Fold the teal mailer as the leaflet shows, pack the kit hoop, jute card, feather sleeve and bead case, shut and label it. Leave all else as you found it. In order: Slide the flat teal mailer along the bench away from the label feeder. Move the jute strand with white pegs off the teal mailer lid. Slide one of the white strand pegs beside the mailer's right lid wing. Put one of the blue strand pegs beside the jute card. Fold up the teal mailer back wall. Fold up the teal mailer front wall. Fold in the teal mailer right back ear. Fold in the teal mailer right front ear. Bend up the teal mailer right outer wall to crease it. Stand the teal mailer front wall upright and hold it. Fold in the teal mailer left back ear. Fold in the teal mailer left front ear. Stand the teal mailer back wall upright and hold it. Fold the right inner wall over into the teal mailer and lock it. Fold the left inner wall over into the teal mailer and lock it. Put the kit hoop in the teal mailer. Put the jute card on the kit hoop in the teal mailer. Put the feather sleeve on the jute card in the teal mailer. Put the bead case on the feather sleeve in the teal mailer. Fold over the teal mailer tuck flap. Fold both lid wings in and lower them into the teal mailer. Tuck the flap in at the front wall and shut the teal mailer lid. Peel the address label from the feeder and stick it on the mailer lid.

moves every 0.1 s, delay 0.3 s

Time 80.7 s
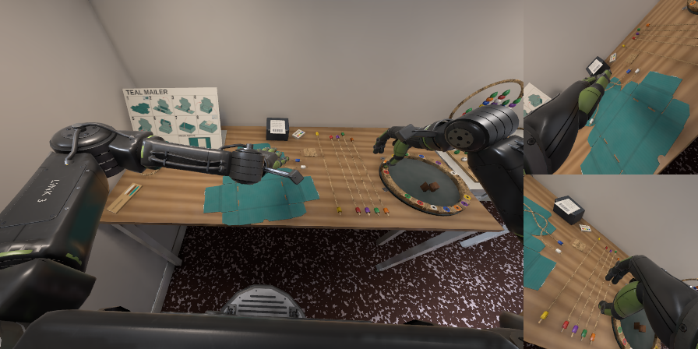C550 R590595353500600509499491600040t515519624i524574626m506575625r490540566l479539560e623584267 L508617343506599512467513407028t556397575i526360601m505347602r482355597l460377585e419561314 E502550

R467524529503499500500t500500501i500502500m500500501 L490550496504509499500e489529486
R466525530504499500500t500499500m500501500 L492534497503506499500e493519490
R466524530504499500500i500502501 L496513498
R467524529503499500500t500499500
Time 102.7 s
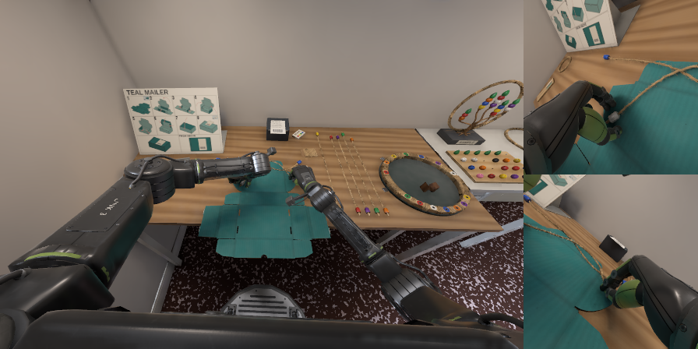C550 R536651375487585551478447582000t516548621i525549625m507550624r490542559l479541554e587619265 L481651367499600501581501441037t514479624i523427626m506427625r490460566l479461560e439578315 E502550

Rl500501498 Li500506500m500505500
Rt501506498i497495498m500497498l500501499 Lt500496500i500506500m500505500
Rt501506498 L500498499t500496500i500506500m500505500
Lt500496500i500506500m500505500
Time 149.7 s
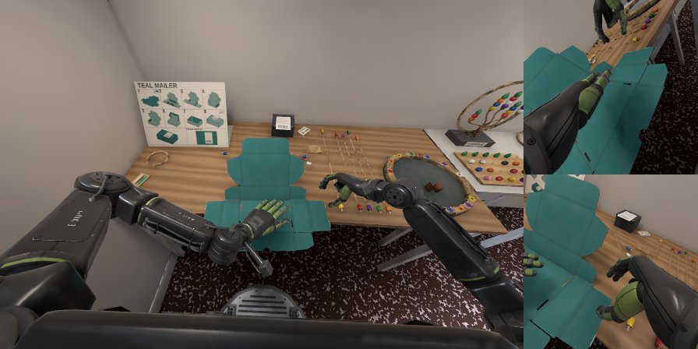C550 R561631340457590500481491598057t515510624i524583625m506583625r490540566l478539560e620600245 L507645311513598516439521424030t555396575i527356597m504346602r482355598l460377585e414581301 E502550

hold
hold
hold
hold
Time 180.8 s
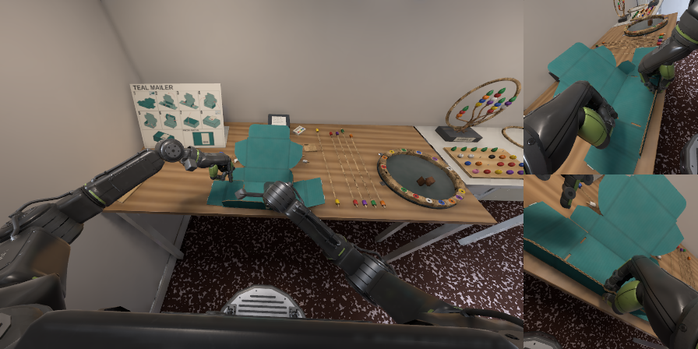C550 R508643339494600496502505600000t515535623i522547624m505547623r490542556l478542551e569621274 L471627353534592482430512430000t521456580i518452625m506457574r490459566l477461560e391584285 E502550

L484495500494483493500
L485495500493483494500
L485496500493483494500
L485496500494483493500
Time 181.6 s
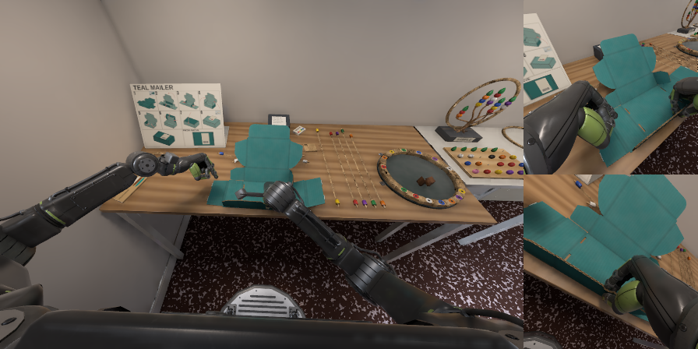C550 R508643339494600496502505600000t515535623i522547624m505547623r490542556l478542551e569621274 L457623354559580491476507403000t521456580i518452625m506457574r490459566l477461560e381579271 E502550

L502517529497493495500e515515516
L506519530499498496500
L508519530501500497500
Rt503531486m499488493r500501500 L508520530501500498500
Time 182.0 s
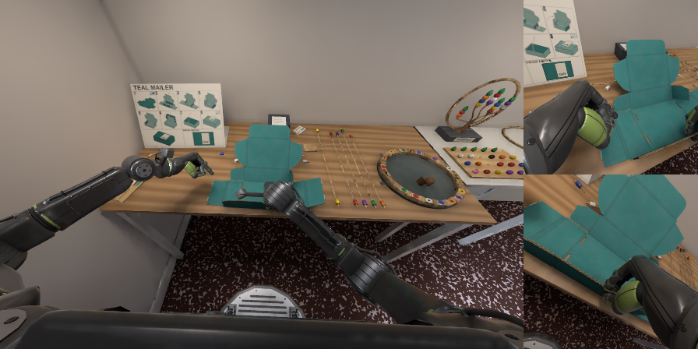C550 R508643339494600496502504600000t515535623i522547624m505547623r490542556l478542551e569621274 L454626361568573497496500400000t521456580i518452625m506457574r490459566l477461560e384582274 E502550

L508520530500499498500
L507519531500499498500
L507519531500500498500
L507518528501500498500
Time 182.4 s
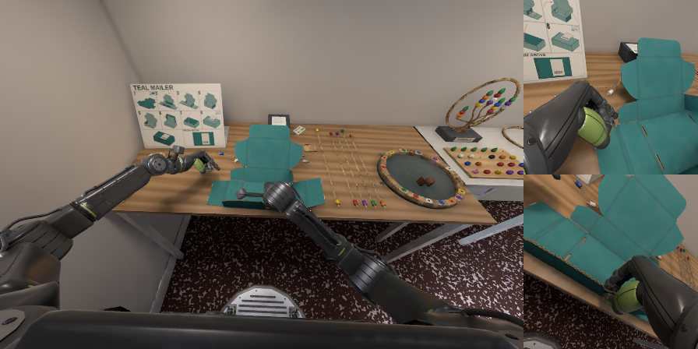C550 R508643339494600496502505600000t515535623i522547624m506547623r490543556l478542551e569621274 L457635374572570497496500400000t521456580i518452625m506457574r490459566l477461560e395591283 E502550

L505511517
L501503505500499500500
L499499500
hold
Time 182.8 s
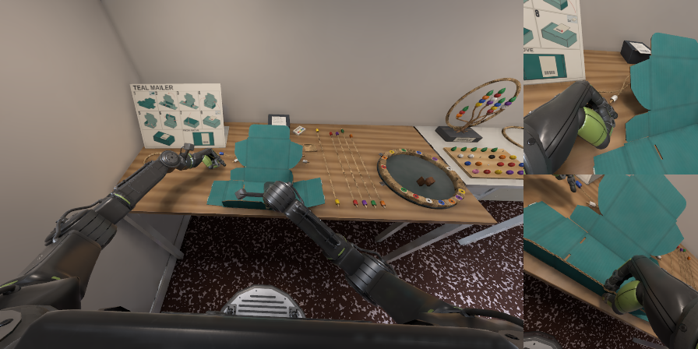C550 R508643339494600496502505600000t515535623i522547624m507547623r490543556l478542551e568621274 L460644386574567497496500400000t521456580i518452625m506457574r490459566l477461560e408596292 E502550

hold
L508502497500507500500
Rt503532485i497487494 L515506495500515500500
L519507493500518500500
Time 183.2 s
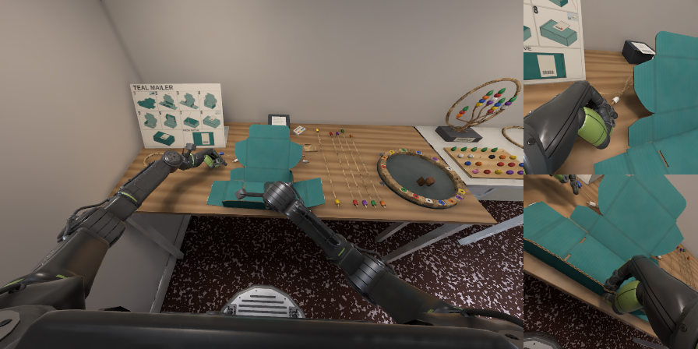C550 R508643339494600496502505600000t515535623i522547624m507547623r490543556l478542551e569621274 L460644387574567498497500400000t521456580i518452625m506457574r490459566l477461560e408596292 E502550

L519505491501516501500
L515500486501505501500
L511496480500494501500e472506477
L507494477499486501500e462501472
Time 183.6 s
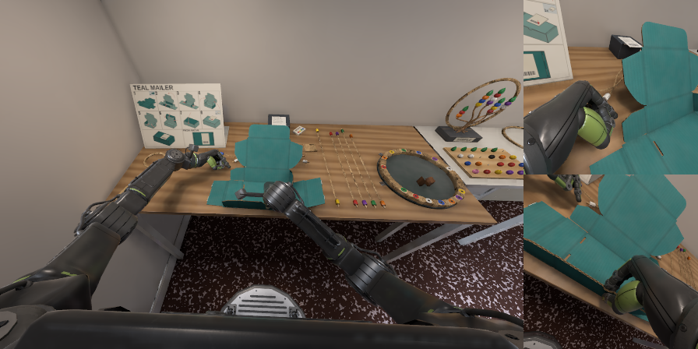C550 R508643339494600496502505600000t515535623i522547624m507547623r490543556l478542551e568621274 L466646384572567483477500403000t521456580i518452625m506457574r490459566l477461560e416596297 E502550

L506493479499483501500
L506493483500484501500
L508494486500486501500i500502499e484497487
L510494487499487502500e494507486
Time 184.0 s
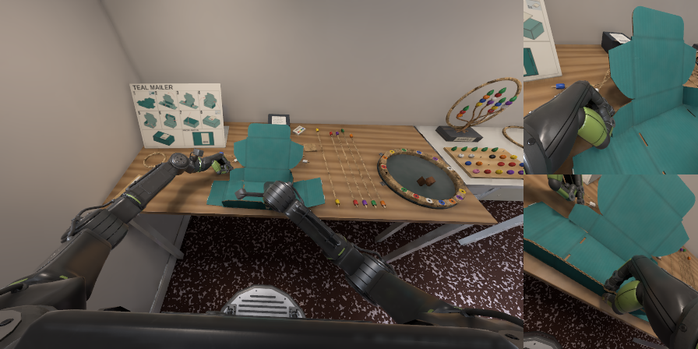C550 R508643339494600496502505600000t515535623i522547624m507547623r490543556l478542551e569621274 L470645376572568490487499401000t521456580i517451625m506457574r490459566l477461560e403596287 E502550

L511494487499486502500e502518483
L512494488500484503500i499500500e509524482
L516495488500483505500i499499501e518529484
L520496489499483505500e527531488
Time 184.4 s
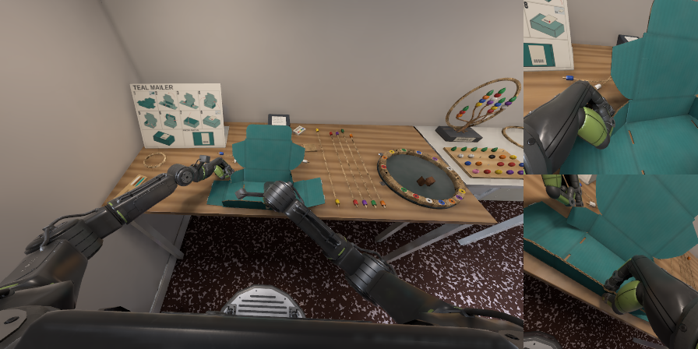C550 R508643339494600496502505600000t515535623i522547624m507547623r490543556l478542551e569621274 L473643371570571505508499400000t521456580i517452624m506457574r490459566l477461560e399598281 E502550

L524499491498482504500i500503499e535531492
L526502494498481503500e542529495
L527505499499481502500e546525498
L526510504500481501500
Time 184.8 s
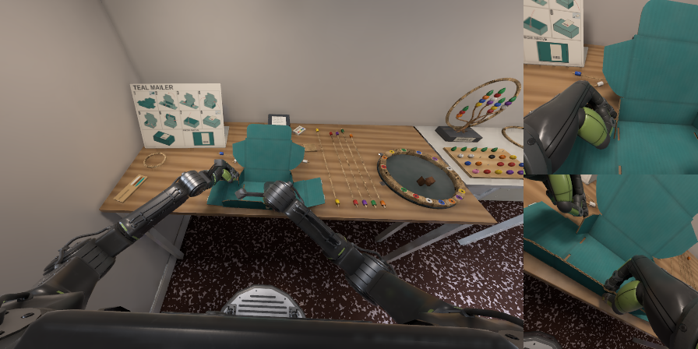C550 R508643339494600496502505600000t515535623i522547624m507547623r490543556l478542551e569621274 L478641367564574519528500404000t521456580i517451625m506457574r490459566l477461560e405607276 E502550

L523514510500481500500
Rt504532485 L518512511499483500500
L504494502499496501500i499499500e514504500
L489475491500510501500
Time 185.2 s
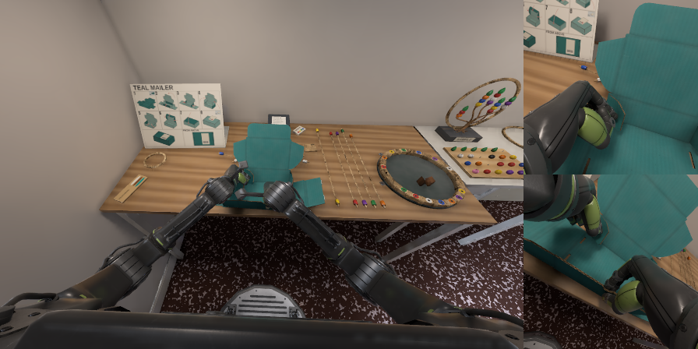C550 R507643339494600496502504600000t515535623i522547624m507547623r490543556l478542551e568621274 L490644368554576536556500417000t521456580i517454624m506457574r490459566l477461560e428620275 E502550

L479471483500517501500
L478476480499519501500i500498501
L478482478499519501500
L478486478499519502500
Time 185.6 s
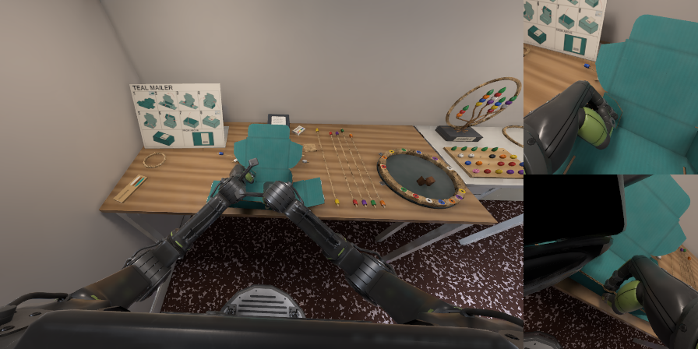C550 R507643339494600496502505600000t515535623i522547624m507547623r490543556l478542551e568621274 L489639367553577536556500417000t521456580i518455624m506457574r490459566l477461560e424619275 E502550

L477488477499519502500
L475490475499519502500
L470493470499518504500e451463484
L466497466499516506500e452458480
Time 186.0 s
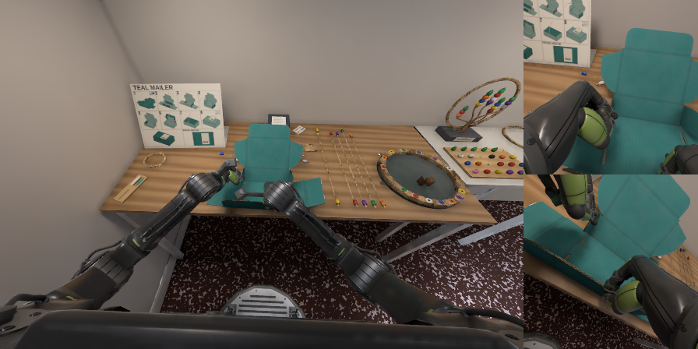C550 R508643339494600496502505600000t515535623i522547624m507547623r490543556l478542551e568621274 L480632358559578520531500405000t521456580i518453624m506457574r490459566l477461560e404610271 E502550

L464501463499514508500
L467505463499512508500
L481517467499509506500
L495528472499506503500
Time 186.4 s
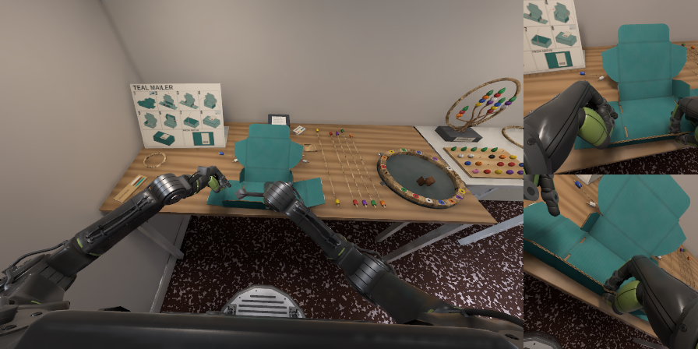C550 R508643339494600496502505600000t515535623i522547624m507547623r490543556l478542551e569621274 L467630344556582504507501400000t521456580i518453624m506457574r490459566l477461560e385593262 E502550

L502521483
L501508495500501501500
hold
hold
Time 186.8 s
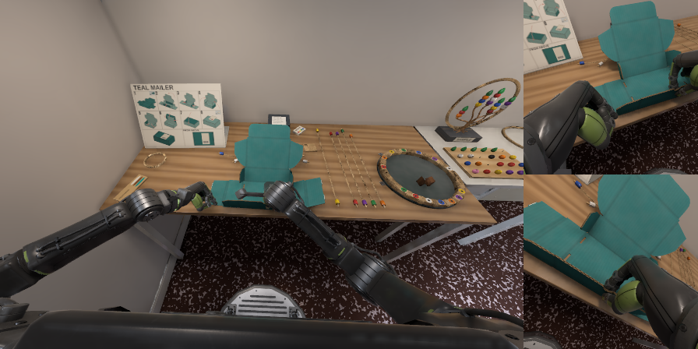C550 R508643339494600496502504600000t515535623i522547624m507547624r490543556l478542551e569621275 L460638330550586497495500400000t521456580i518453624m506457574r490459566l477461560e379587255 E502550

L501499500
hold
L507504501
L519512501
L522515508
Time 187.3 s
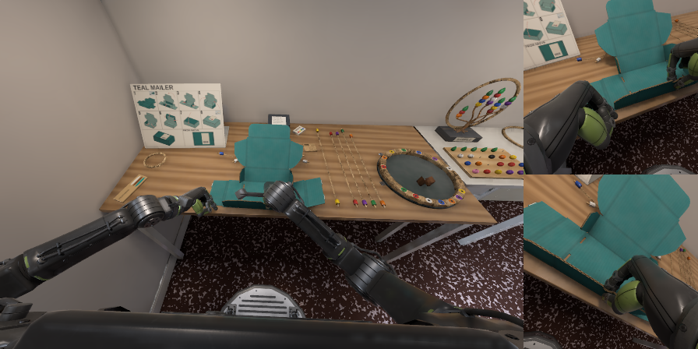C550 R508643339494600496502504600000t515535623i522547624m507547623r490543556l478542551e569621275 L460638330550587497494500400000t521456580i518453624m506457574r490459566l477461560e379587255 E502550

L515511519
L508506529500501500500
L508503532500504500500
L513501532500507500500i499499500
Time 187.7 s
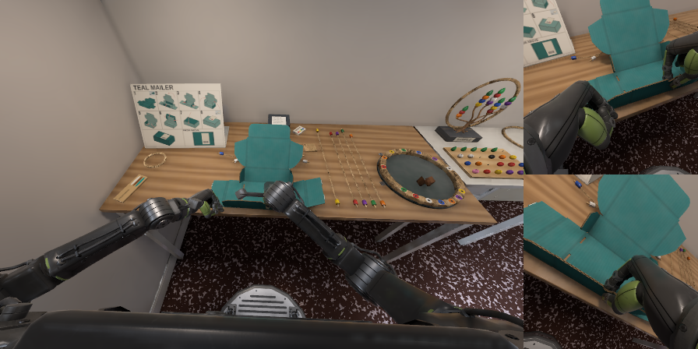C550 R508643339494600496502504600000t515535623i522547624m507547624r490543556l478542551e569621275 L466643332550587497494500400000t521456580i518453624m506457574r490459566l477461560e385596259 E502550

L520502528500510501500
L525503522501514501500
L529504514501517500500
L530504506500518500500
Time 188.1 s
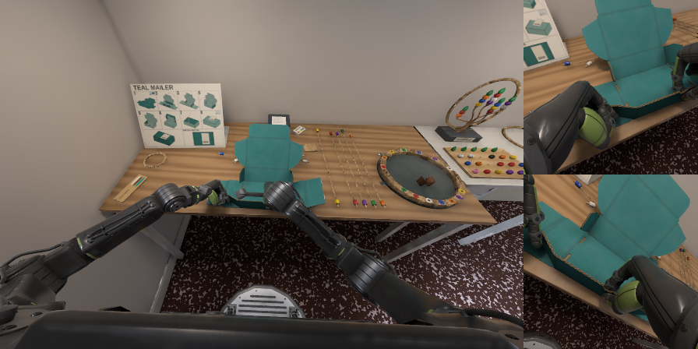C550 R508643339494600496502504600000t515535623i522547624m507547624r490543556l478542551e569621275 L470645343550586494489499401000t521456580i518454624m506457574r490459566l477461560e390598267 E502550

L529503499500518500500
L528502492500518500500
L528501485501518500500i499496501
L522500486501514500500
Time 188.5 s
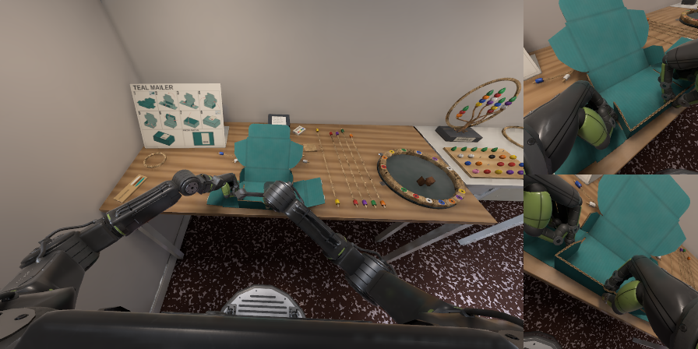C550 R508643339494600496502505600000t515535623i522547624m507547623r490543556l478542551e569621274 L482647350546587481462500407000t521456580i518455624m506457574r490459566l477461560e400599282 E502550

L511500492500507500500i499496501
L497493501499498500500i500498501e495494501
L483481510499489500500
L475472512499484498500
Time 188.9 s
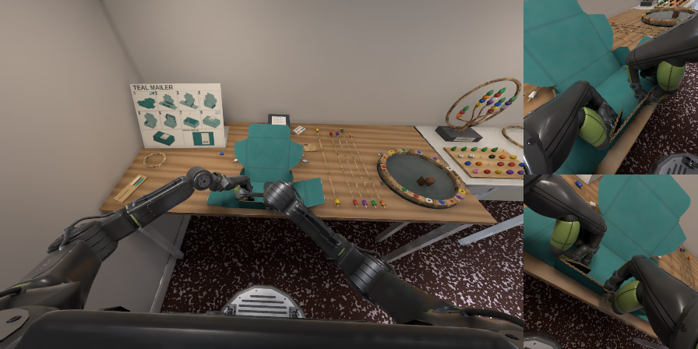C550 R507643339494600495502505600000t515535623i522547624m507547623r490543556l478542551e568621274 L492647345541587471442500418000t521456580i518454624m506457574r490459566l477461560e405600286 E502550

L474470506496483495500
L475472501494483493500
Rt505532484i497488494m498489493 L476474500493484492500
L478479502491486492500
